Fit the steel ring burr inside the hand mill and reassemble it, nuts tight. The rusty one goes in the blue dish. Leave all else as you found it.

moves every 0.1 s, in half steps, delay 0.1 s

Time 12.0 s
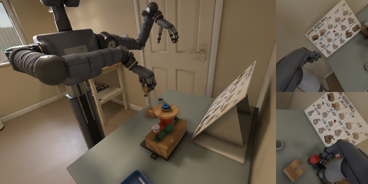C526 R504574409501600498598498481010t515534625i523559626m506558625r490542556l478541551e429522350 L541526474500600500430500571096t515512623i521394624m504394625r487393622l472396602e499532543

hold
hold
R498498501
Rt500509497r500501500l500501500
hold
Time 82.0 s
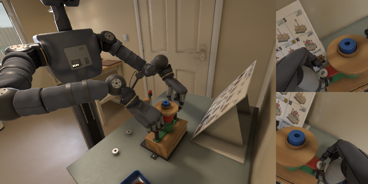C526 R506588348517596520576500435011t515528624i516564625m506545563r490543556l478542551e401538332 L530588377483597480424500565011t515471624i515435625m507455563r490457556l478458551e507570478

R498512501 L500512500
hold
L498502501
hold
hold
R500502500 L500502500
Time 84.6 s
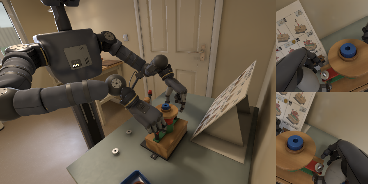C526 R505585348517596520577500436028t516517624i515577626m506543574r490540565l479538559e400536330 L530583378483597480424500565029t515484624i515423626m506457574r490460566l478461559e508569477

R441514469500486500500 L460408500502496499500
R420556477500484500500 L415440501502490499500e501494473
R402580493500484500500 L382478504500484500500e484514472
R394580510500484500500 L374500505501482502500
R390570523500484500500 L370512507501484502500
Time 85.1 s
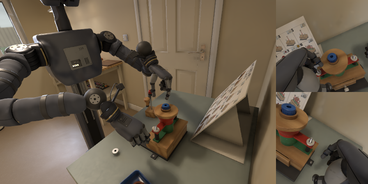C526 R484598344514597522585499447028t516517624i515577626m506543574r490540566l479539559e378541325 L508570378486597479418501557029t515484624i515423626m506457574r490460566l478461559e507569469

R389566528501484502500 L370516507501484502500
R399556529501486502500 L374524505501484502500
R418544525501490502500 L378538504501484502500
R446528517500494500500 L401566503500486500500
R477514508 L437596503e459538525
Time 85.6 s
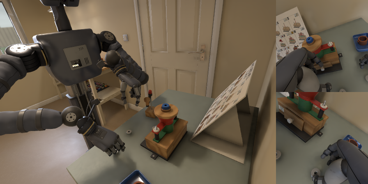C526 R461611351511597523590500456028t516517624i515577626m506543574r490540566l479539559e360544326 L479576379488597477411500546029t515484624i515423626m506457574r490460566l478461559e496577460

L469616504e475532553
R504500502 L489624502501500502500e482526563
L498614501e483520554
L500592500e487514542
L500560500
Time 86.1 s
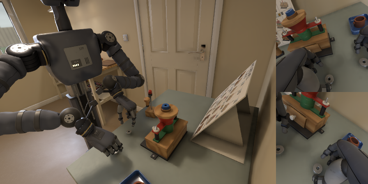C526 R460612351511597523590500457028t516517624i515577626m506543574r490540566l479539559e357544326 L473606380489597477410500544029t515484624i515423626m506457574r490460566l478461559e488585471

L501528502
hold
hold
hold
hold
hold
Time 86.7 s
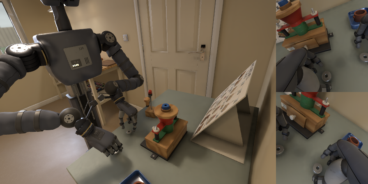C526 R460612351511597523590500457028t516517624i515577626m506543574r490540566l479539559e358544326 L473611380489597477410500544029t515484624i515423626m506457574r490460566l478461559e487586474

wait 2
R498508501t499505500i500494500 L500508500t500495500i500506500
R498518501 L498516501
R498522501i500494500 L498522501t500495500i500506500
R500520500t500504500i500494500 L498520501t500496500i500507500
R500516500i500494500 L500516500t500496500i500507500
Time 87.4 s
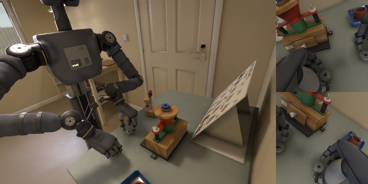C526 R459616351511597523590500457020t515522624i515570626m506543574r490540566l479539559e358546327 L473615380489597477410500544020t515478625i515430626m506457574r490460566l478461559e486587475

R500510500t500504500i500493500 L500510500t500496500i500507500
Rt500504500i500493500 Lt499495500i500507500
Rt500504500i501493500 Lt500495500i500502500
Rt500501500i500497499 Lt500498500i501504499
Rt500505499i501493498r500500499 Lt500494498i501509497m500500499r500500499l501500499
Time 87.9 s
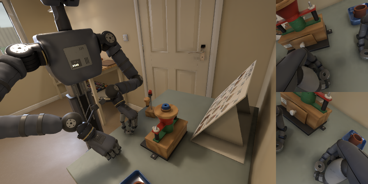C526 R459617351511597523590500457013t515525625i515563626m507543574r490540566l479539559e358547327 L473616380489597477410500544013t515474625i515436626m506457574r490460566l478461559e486587476

Rt501510498i502490497m500500497r500500497l500500497 Lt501490497i502513496m500500497r500500497l501500497
Rt501513497i502488496l501500497 Lt501488497i502513496
Rt501512497m500500497r500500497 Lt501487497m500500497r500500497l501500497
Rt501513497i501487496m500500497r500500497l501501498 Lm500500497r500500497
Rm500500497l500500498 L500494500m500500497r500500497l500500498
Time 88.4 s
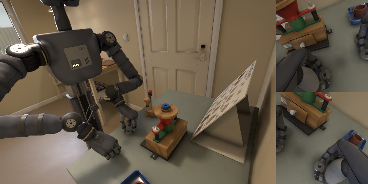C526 R459617351511597523590500457012t515526624i515562625m507544570r491540562l479539557e358547327 L473617380489597477410500544012t515474624i516438626m507456571r490460562l479460556e486587476

Rm500500497r499500497l500500498 L500472500
Rm500500497l500500498 L500442500t502487497m500500497r500499497l500500498e513492480
Rm500500497r500501497l500501498 L500410500e518486466
R500494500 L502388499m500500497r500499498l500499498e518482452
R500472500i502488496m500500497r500501498l500501498 L506378498e519476442
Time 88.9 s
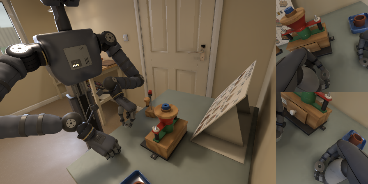C526 R459617351511597523590500457012t515526624i515562626m507544566r490541558l479540553e358547327 L473602380489597477410500544012t515474624i516438626m507456567r490460558l479460553e488585472

R504444499 L519380499500502500500m500500497r499499498l500499499e523470441
R531420499500502500500 L548394500502510499500e539462465
R561412498501504502500t502513497m500501499r500501499l500501499 L577414497502518499500e554456491
R592416497501506502500 L605438495500522500500m500499499r500498499l500499499e561454520
R605428495500508500500 L619456495499524503500
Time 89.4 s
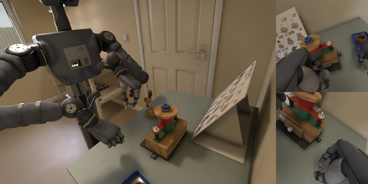C526 R471598350512597523589500454012t515526625i515562625m507545563r490542556l478542551e367540324 L488574379487597479415500553012t515474624i516438626m507456563r490458556l478459551e500574463

R609432495500508500500r499501499 L622464496498524501500
R607432494498508501500 L620466497500524500500
R605432492500508500500 L619470495500524500500
R599440494500508500500 L619480495499524498500
R577470497499506498500 L603518496497520499500
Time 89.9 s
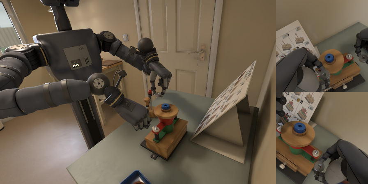C526 R499581349513597523585501448012t515526625i515562625m507545563r490543556l478542551e394533327 L520566378482597483430499571013t515474624i516438626m507455563r490457556l478458551e512563472

R551500497499506498500 L580558497497514499500
R522512497 L542576498
L512566499
L497542499502500499500
hold
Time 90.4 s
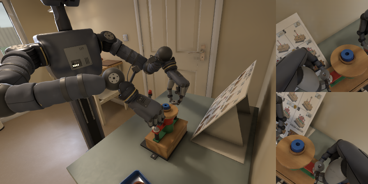C526 R506581348514597522584501446012t515526625i515562625m507545563r490543556l478542551e400533330 L531580377480597483435500576013t515474624i516438626m507455563r490457556l478458551e510566477

hold
hold
hold
hold
L496500501
hold
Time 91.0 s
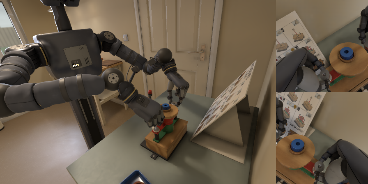C526 R506581348514597522584500446012t515526625i515562625m507545563r490543556l478542551e400534330 L531580377481597484435500576013t515474624i516438626m507455563r490457556l478458551e510566477

R500500500
L500500500
hold
L500500500
R502504499 L502502499
R503508498 L505506497
R503512498 L505512497
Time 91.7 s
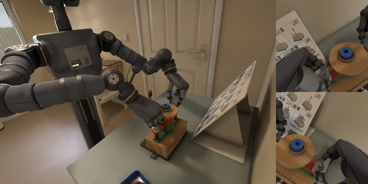C526 R506582348514597522584500446012t515526625i515562625m507545563r490543556l478542551e400534330 L531581377481597484435500576013t515474624i516438626m507455563r490457556l478458551e510567476

R501512497 L502514499
R499512498 L500514500
R498512501 L498512501
R498508501
L500502500
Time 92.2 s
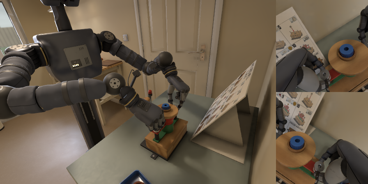C526 R506585348514597522584500446012t515526624i515562626m507545563r490543556l478542551e400535330 L531585377480597484435500576012t515474624i516438626m507455563r490457556l478458551e509568477

hold
hold
R500500500
Lt503488497
hold
L500498500
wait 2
Rt500506499i501494499 Lt501494499i501506499
Rt499500500i500499500 Lt500499500i500500501
Rt500499500i500501500 Lt500501500i500499500
Rt501497500i500502500 Lt500503500i499498499
Rt501496500i500503500 Lt501504500i500497499
Rt500493500i500510500m500500502r500499502l500499501 Lt500507500i500490500m500500502r500501502l500501501
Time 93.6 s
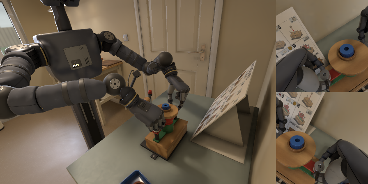C526 R506585348514597522584500446017t516523625i515565626m507545563r490543556l478542551e400535330 L531584377481597484435500576017t516477625i515435626m507455563r490457556l478458551e509568477

Rt500492500i500512500m500497504r500498506l501497503 Lt500508500i500487500m500503504r500503503l500500503
Rt500495500m500498508r500499504l500499504 Lt499505500i500491500m500502508r500501505l500501504
Rt500498500m499499507r500500503l500499503 Lm500501507r500501504l501503504
Rm499501506r500499505l500501504 Lm499499506l501502505
Rm500501504 Lr500500502
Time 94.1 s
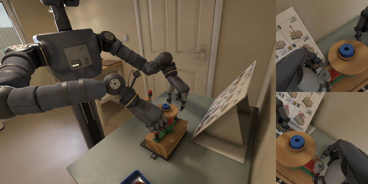C526 R506585348514597522584500446029t515516625i515577626m506543571r490541561l478540555e400536330 L531584377481597484435500576029t515484625i515423626m507457571r490459561l478461556e509568477

Rl501500502 Lm500499502r500500502
R492500506r500500502l501500501 L494500509r500500502l500500502
R476498514 L485500524m500500501r500500502
R463500510l500499501 L475500524497500499500r500500502
R461500499l500499501 L466500506r500500502l501500500
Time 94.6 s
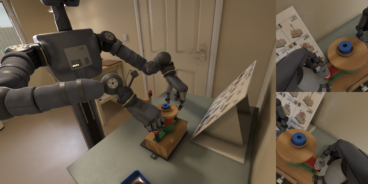C526 R502585350514597522584500445031t515516625i515580626m507543574r490540566l478540558e397536329 L529585380481597483434501575031t515484625i515421626m506457574r490459565l478461560e509569481

R461500499i500497499 L461500499
R463502513l501500501 L459502510
R473500528500498500500i500492499 L470500527i500508499
R492498542i501492500 L492500539i500510499
R515498541i501495500 L515500541i499509499
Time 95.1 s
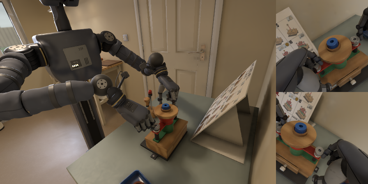C526 R495585352514597522584500445029t515516625i514576625m507543574r490540566l479539560e391536327 L521584383481597482435501576030t515484625i516423625m506457574r490459566l479461560e507571485

R532500534 L533502531
R539502512i501501500 L538502511i500499500
R537502487i501504500 L536502488i500497501
R522500468i500505501 L522500471
R502500460i499508501 L502500463i500498500
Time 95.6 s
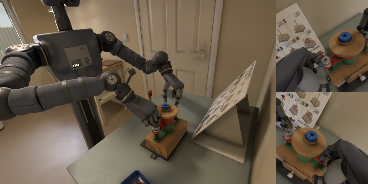C526 R503585355514597522585500447026t515516625i517572625m507543574r490540566l479539560e399536330 L530585386481597482434501575028t515484625i515426625m506457574r490459566l479461560e509569486

R486502461i498507501 L485500462i500496500
R470502465i498505500 L465500465i501496500
R458502480 L455500482
R456500505i498495499 L453498505i503505500
R471498529i499494499 L468498528i502507500
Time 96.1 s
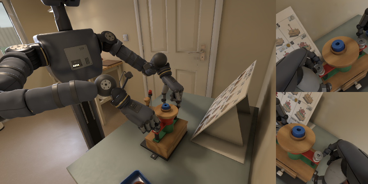C526 R496586349514597522584500446032t515516625i514582625m507543574r490540566l479539560e391536327 L523585380481597483435501576032t515484625i515419625m506457574r490459566l479461560e507570481

R498498540i500494500 L494500542i501506500
R519500536i501497500 L518502538501500502500i500503500
R533502528 L533504528i499501500e510486529
R538504511i501504501 L537502509i498499500
R538504489i501506501 L537502490i498497501
